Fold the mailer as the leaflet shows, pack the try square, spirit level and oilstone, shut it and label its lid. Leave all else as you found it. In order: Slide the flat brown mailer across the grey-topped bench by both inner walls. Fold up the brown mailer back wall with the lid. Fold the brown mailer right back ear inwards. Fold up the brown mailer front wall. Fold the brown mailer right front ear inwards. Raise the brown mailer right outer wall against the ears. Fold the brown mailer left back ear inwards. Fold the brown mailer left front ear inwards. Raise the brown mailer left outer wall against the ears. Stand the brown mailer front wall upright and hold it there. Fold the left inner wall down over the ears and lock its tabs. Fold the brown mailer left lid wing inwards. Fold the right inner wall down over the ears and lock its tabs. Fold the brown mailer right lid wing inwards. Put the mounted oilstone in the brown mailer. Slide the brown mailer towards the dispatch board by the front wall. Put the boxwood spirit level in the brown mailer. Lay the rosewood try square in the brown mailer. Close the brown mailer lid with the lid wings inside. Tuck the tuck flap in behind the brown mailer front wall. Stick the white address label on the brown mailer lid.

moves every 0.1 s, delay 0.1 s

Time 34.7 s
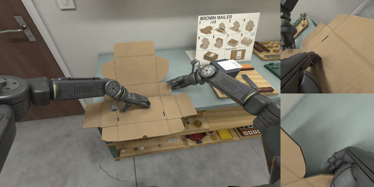C549 R537623374406526479503568573048t513509605i518570605m504570605r490570602l477572592e600582295 L494638342502600501402502482081t515532588i516392591m503388590r489389588l474394569e418562299 E492549

R502491470496506501500
R501490463496507503500 Lt495495504i498502501m501507504
R497492461497507504500 Li499501501
R493493461498506505500e525486474 Lt495495505
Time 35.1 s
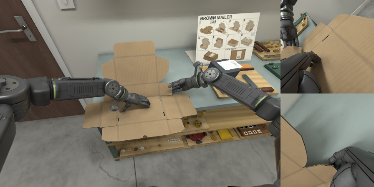C549 R538620365404524485507571570048t513509605i518570605m504571605r490571602l477572592e610579286 L494638343502600501402502482081t515532588i515392591m503388590r489389588l474394569e418562299 E492549

R485492466499505504500 Lt494494505i500501501m501508505
R476489474499505503500m499499500 Li500500501
R470490485498506505500m499498500 Li501500500
R468494494495508509500 Lt494494504m501509505
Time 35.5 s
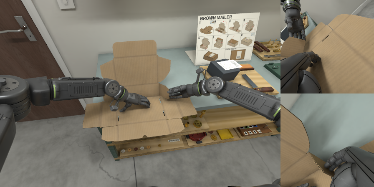C548 R531617354402519492509572568049t513509605i518570605m503571605r490571602l477572592e614575282 L493638343501600501402502481081t514532589i516391591m504388590r489389588l474394569e418562299 E492549

R470500501496511513500m500497500 Lt493494504
R473505504500513514500m500499500 Li501500500
R476508505505514511500 Lt493494505i501499500m500510506
R478509504508513508500m500501500e491517503
